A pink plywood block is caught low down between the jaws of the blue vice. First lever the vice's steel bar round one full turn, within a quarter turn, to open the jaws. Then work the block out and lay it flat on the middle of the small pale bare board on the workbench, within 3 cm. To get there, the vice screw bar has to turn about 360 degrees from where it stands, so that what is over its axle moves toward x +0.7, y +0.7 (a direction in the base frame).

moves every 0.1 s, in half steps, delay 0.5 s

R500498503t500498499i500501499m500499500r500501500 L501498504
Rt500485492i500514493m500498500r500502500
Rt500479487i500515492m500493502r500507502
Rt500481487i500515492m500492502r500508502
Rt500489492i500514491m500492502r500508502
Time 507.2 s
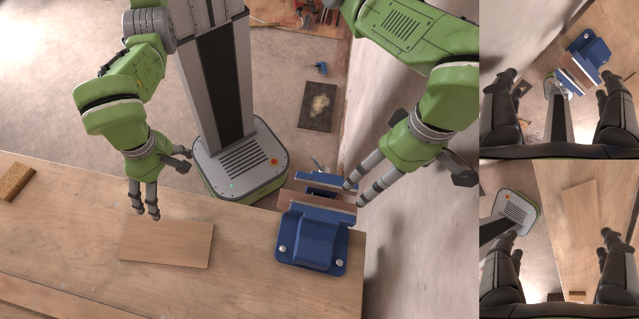C563 R452639310500600500462500407126t518426647i518574647m482574647r482426647e446604382 L559625303500600500413500450126t518574647i518426647m482426647r482574647e544578378

Ri500513491m500494501r500506501
Ri500511492m500495500r500505500
Ri500507494m500495500r500505500
Rm500495500r500505500
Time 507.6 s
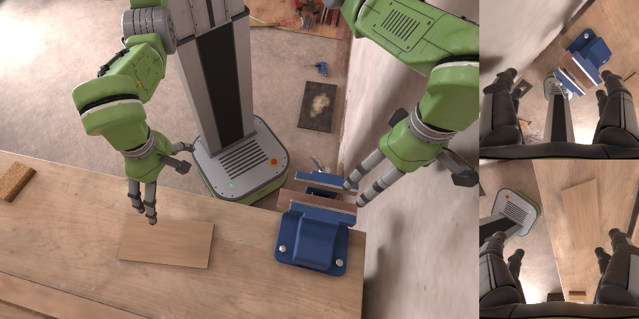C563 R452639309500600500462500407126t518407635i518588640m482568648r482432648e446604381 L559625303500600500413500450126t518574647i518426647m482426647r482574647e544578378

Rm500495500r500505500
Rm500495500r500505500
Rm500495499r500505499
Rm500495499r500505499
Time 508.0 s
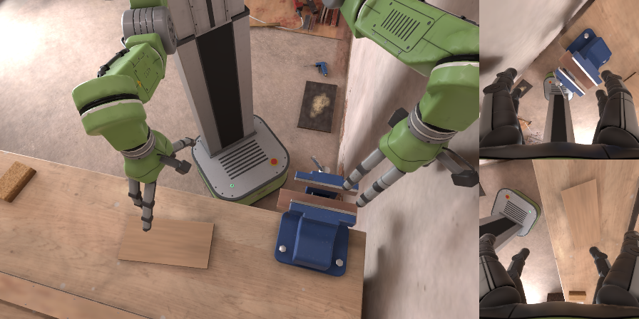C563 R452639309500600500462500407126t518402631i518602629m482559649r482441649e446604381 L559625303500600500413500450126t518574647i518426647m482426647r482574647e544578378

Rm500495499r500505499
Rt500500499m500495499r500505499
R501498504m500495499r500505499
R502496506m500495499r500505499
hold
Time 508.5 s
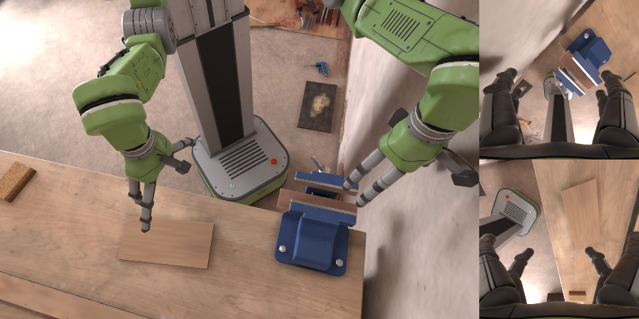C563 R452639309500600500462500407126t518402632i518603628m482551648r482449648e446604381 L559625303500600500413500450126t518574647i518426647m482426647r482574647e544578378

R501498504
hold
hold
R527510499493492498500
R558522496488482497500
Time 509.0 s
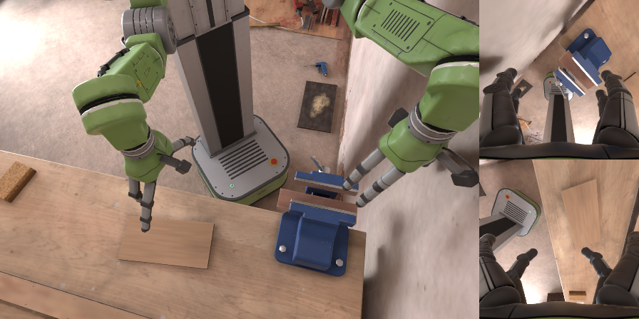C563 R452639310500600500462500407126t518402631i518603628m482545647r482455647e446604382 L559625303500600500413500450126t518574647i518426647m482426647r482574647e544578378

R582532495480472497500
R597536498475464497500e509554521
R602538507470456498500
R599536517469450499500
R589530527468446504500
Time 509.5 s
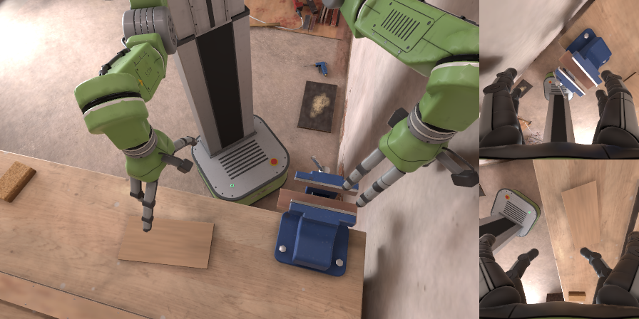C563 R458642309501600496468496405126t518402631i518603628m482545647r482455647e447609382 L559625303500600500413500450126t518574647i518426647m482426647r482574647e544578378

R578528536466444508500
R566522543466444511500
R557518547468444514500
R548516552471444518500
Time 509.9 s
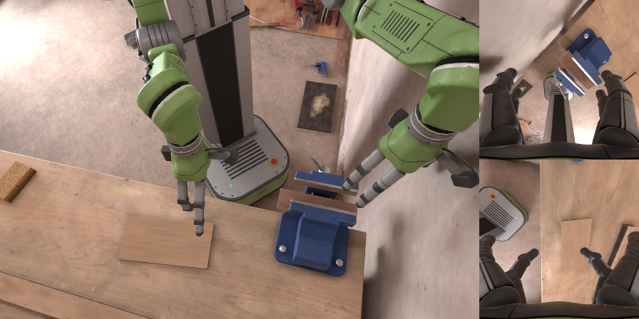C563 R479650309506597477499477403126t518402631i518603628m482545647r482456647e448621389 L559625303500600500413500451126t518574647i518426647m482426647r482574647e544578378

R543514555470446520500
R540512558470446520500
R535510559472446522500
R532510561473446524500
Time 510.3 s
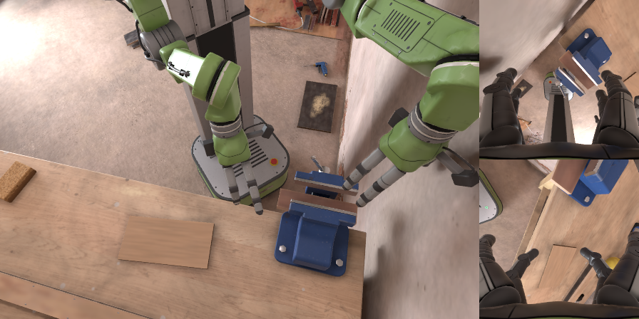C563 R493655315510591459536458417126t518402631i518603628m482544647r482456647e443627400 L559625304500600500413500450126t518574647i518426647m482426647r482574647e544578378

R532510561473446524500
R534512560473446524500
R536512560471446525500
R540512558471448525500
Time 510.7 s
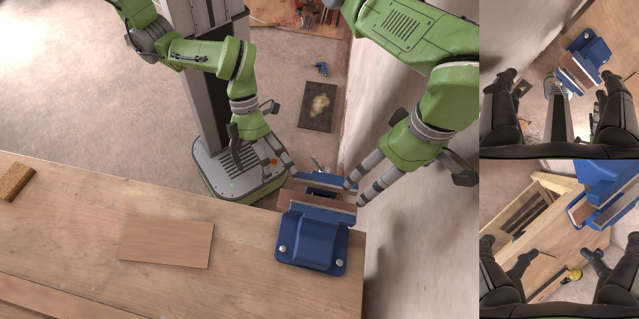C563 R503658328517581444575453455126t518402631i518603628m482544647r482456647e432628407 L559625304500600500413500450126t518574647i518426647m482426647r482574647e544578378

R541516557471448525500
R547518555470446523500
R550522552470448523500
R558524549470448523500
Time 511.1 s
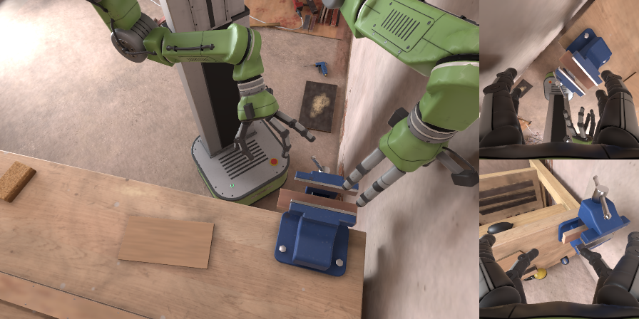C563 R511660341527572436593464499126t518402631i518603628m482544647r482456647e422627405 L559625304500600500413500450126t518574647i518426647m482426647r482574647e544578378

R565526545469448522500
R572532541467448520500
R575534535468450517500
R566530527474458512500
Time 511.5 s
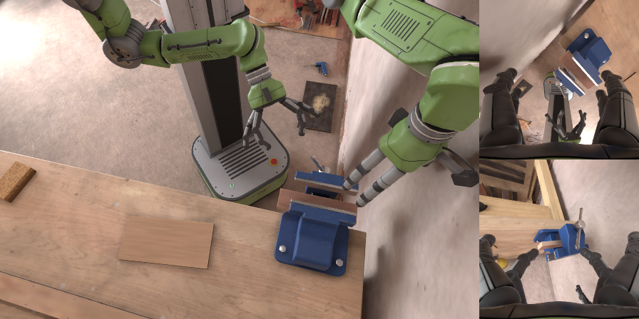C563 R520663351539564434591484538126t518402631i518603628m482544647r482456647e420628399 L559625303500600500413500450126t518574647i518426647m482426647r482574647e544578378

R549522518483470508500
R526512508491484505500
hold
hold
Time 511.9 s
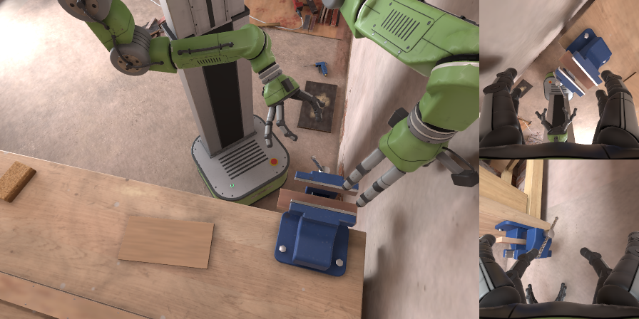C563 R536670360554556437570512570126t518402631i518603628m482544647r482456647e426631397 L559625303500600500413500450126t518574647i518426647m482426647r482574647e544578378

R498498501
hold
hold
R500500500
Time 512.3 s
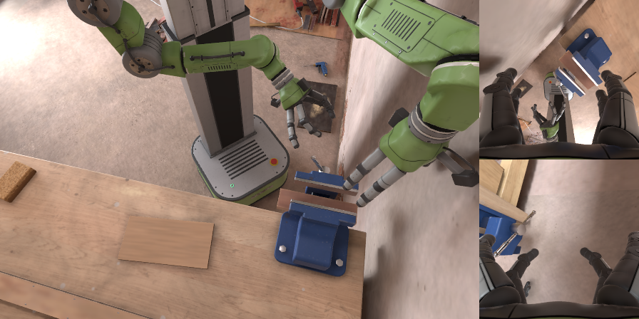C563 R545674363562552441555524580126t518402631i518603628m482544647r482456647e430632397 L559625304500600500413500450126t518574647i518426647m482426647r482574647e544578378

hold
hold
hold
R502506483
R504514466
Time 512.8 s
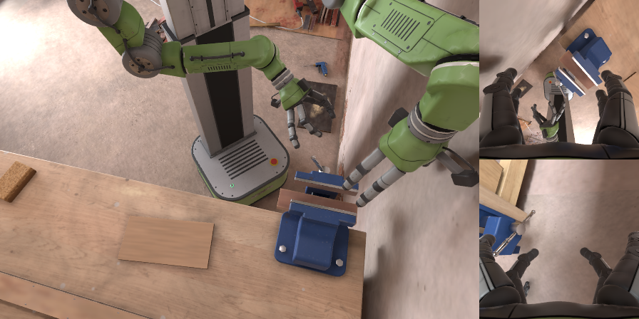C563 R545674363562552442555524580126t518402631i518603628m482544647r482456647e430632397 L559625304500600500413500450126t518574647i518426647m482426647r482574647e544578378

R507516460
R510512457
R514498459
R516484465
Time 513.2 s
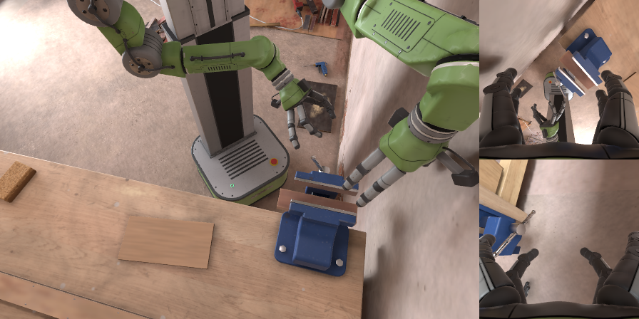C563 R545675360562552442555524580126t518402631i518603628m482544647r482456647e430632398 L559625304500600500413500450126t518574647i518426647m482426647r482574647e544578378

R523468477
R533460487
R545462490
R554472491
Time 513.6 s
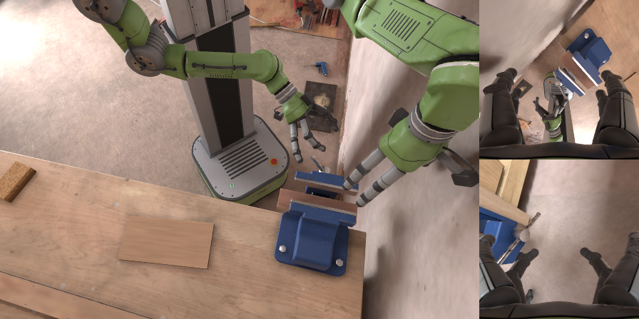C563 R547677352562553442555523580126t518402631i518603628m482544647r482456647e433633399 L559625303500600500413500450126t518574647i518426647m482426647r482574647e544578378

R567480489t498507506
R570496486t496513509
R567516489t495513509
R561532491t495512508
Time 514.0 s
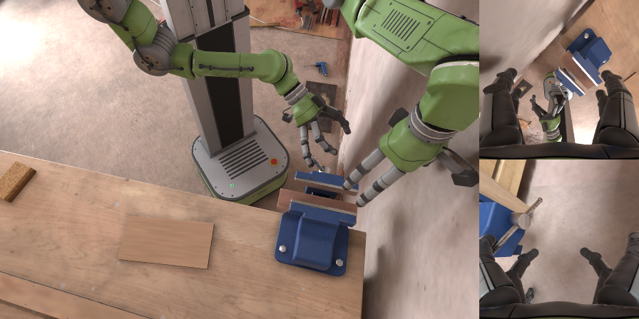C563 R555669347561553441556523579126t520400629i518603628m482544647r482456647e440633399 L559625304500600500413500450126t518574647i518426647m482426647r482574647e544578378

R548546496t497511508
R534558502t500511508 L501498504
R516566505t504511508
R499570508t508512508
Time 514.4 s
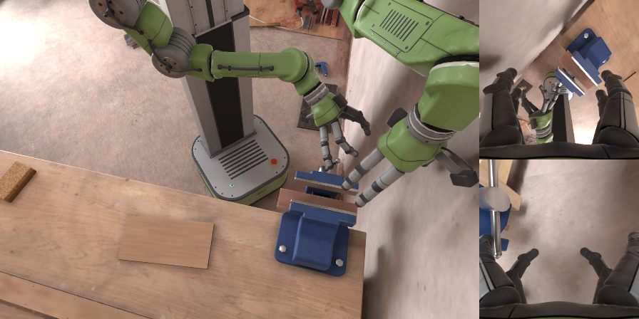C563 R568671343561552441557524579126t517402631i518603628m482544647r482456647e453633396 L559625303500600500413500450126t518574647i518426647m482426647r482574647e544578378

R480568513t511511507
R464564515t511510506
R448552518t507504502
R437536521t501494496
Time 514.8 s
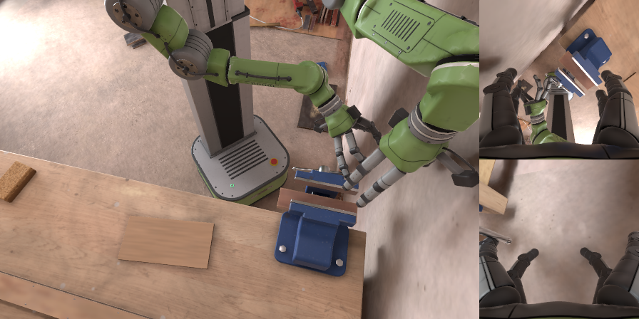C563 R574682342561552441556525579126t516405634i518603628m482544647r482456647e462633394 L559625303500600500413500450126t518574647i518426647m482426647r482574647e544578378

R432518520t493484488 L497498502
R429502519t489480484
R431482518t489482485
R437466513t490486488 L497498502
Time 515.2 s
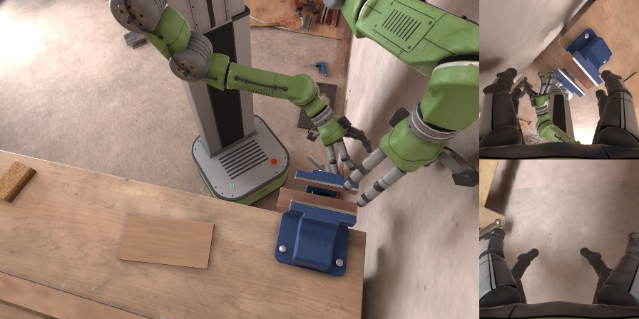C563 R567693345562552441555525580126t526415641i518603628m482544647r482456647e458636395 L560625304500600500413500450126t518574647i518426647m482426647r482574647e544578378

R451450508t494488489
R464440505t500488490
R478436502t507485490e475482504
R493438498t510483490e488484501
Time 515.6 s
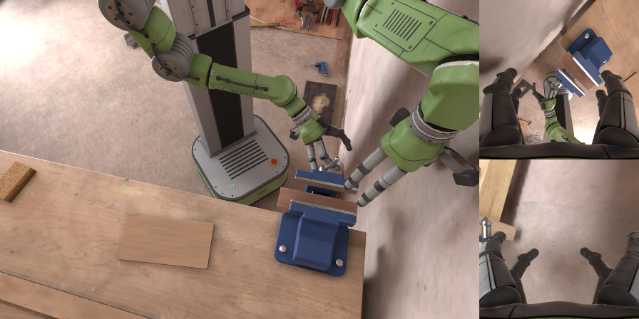C563 R555694349562553442555523580126t516411637i518603628m482544647r482456647e444636398 L560625304500600500413500450126t518574647i518426647m482426647r482574647e544578378

R508442497t511487491
R514454499t510492493 L498500504
R522462498t505496496
R523468500t496498498 L500498503
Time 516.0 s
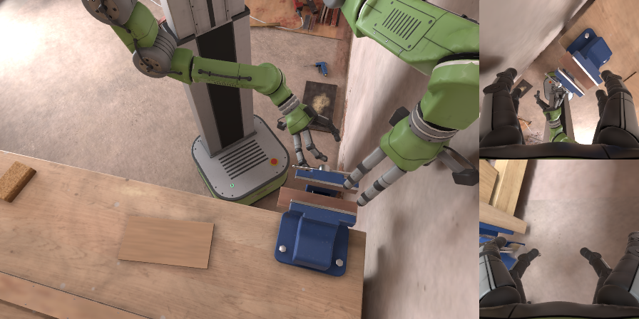C563 R548681351562553442556522580126t517405632i518603628m482544647r482456647e434634399 L559625304500600500413500450126t518574647i518426647m482426647r482574647e544578378

R517478515t489503503
R509490531t489508507
R506496541t489514510
R506498544t490516510
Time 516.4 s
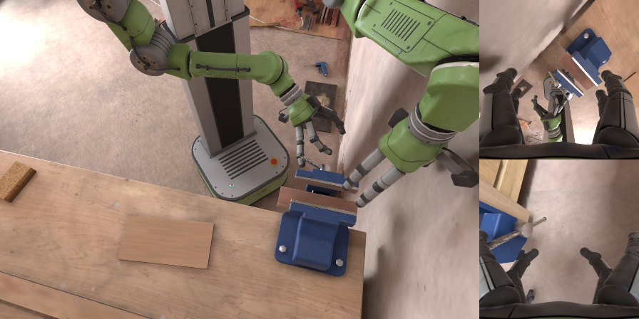C563 R551673350562553442556523580126t528396625i518603628m482544647r482456647e436632399 L559625303500600500413500450126t518574647i518426647m482426647r482574647e544578378

R503500530t497509506
Rt504496498
Rt507492496 L500498503
Rt505494496
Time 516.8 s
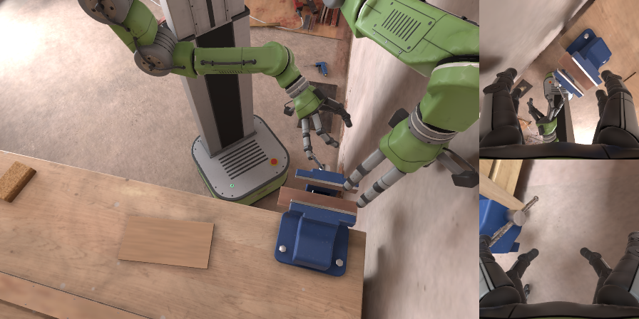C563 R554669355562552441556523580126t516403632i518603628m482544647r482456647e438632398 L559625303500600500413500450126t518574647i518426647m482426647r482574647e544578378

R494498499t503497498
R470494498501500502500t501498499
R441490495505500504500
R416486489509500508500t500498499
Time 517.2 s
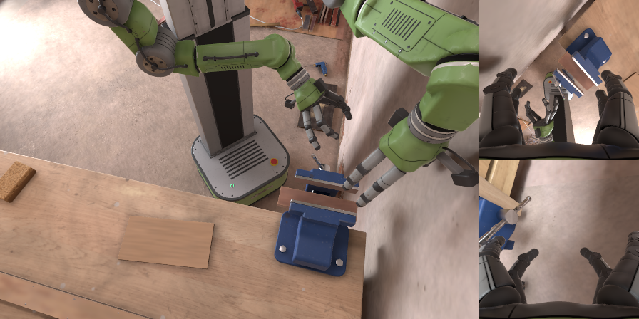C563 R554670358562552441555524580126t516406635i518603628m482544647r482456647e438632398 L559625303500600500413500450126t518574647i518426647m482426647r482574647e544578378

R403484479511500511500t500498498
R402484465514498512500
R406484451517496515500
R420484436519492518500
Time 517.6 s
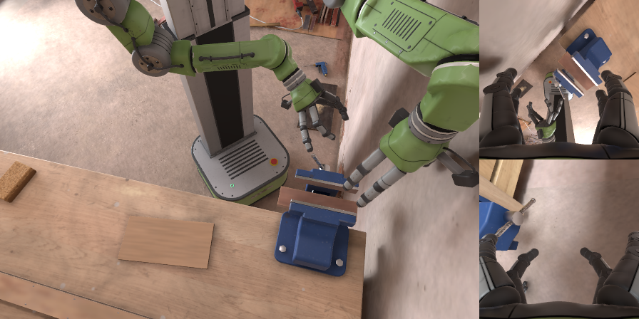C563 R545668357561556443555522581126t518403633i518603628m482544647r482456647e432631398 L559625303500600500413500450126t518574647i518426647m482426647r482574647e544578378

R436484423520488520500e550500552
R455486429518488517500
R471490439515488513500 L502500503
R476492443514488512500t500501500
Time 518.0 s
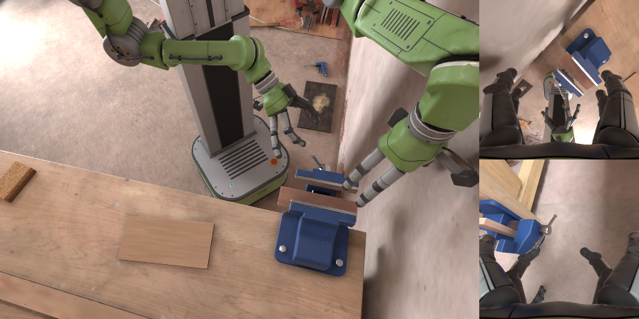C563 R526666350557566451551519584126t518401631i518603628m482544647r482456647e418625407 L559625303500600500413500450126t518574647i518426647m482426647r482574647e544578378

R473490430515486513500
R467488414519482518500
R469486418519482518500
R475486436514486515500
